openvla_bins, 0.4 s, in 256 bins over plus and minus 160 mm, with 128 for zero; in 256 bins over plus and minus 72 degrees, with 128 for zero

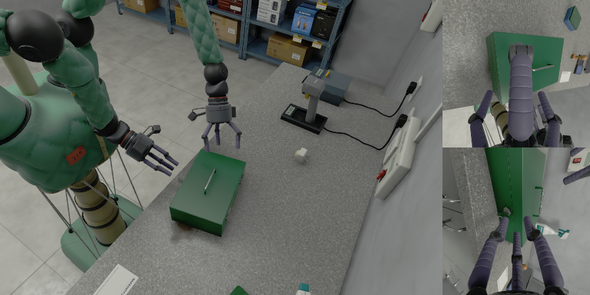R -164 66 927, 80 56 19, 59 -74 -33, 32. L 0 4 942, 7 97 22, 18 21 -96, 102. Camera 831, 3 -67 -74

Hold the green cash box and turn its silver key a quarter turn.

128 129 130 127 131 125 73 128 128 128 128 129 128 255
